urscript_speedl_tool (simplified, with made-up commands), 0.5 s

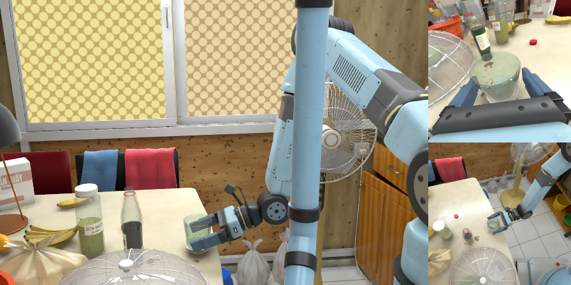R -58 547 1018, -94 34 -8, -8 0 100, 94. Camera 593, 0 27 96, 100 2 0

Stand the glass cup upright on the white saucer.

speedl(in_tool([0.012, 0.000, -0.108, 0.00, 0.00, 0.00]), a=5)
rq_move(1)
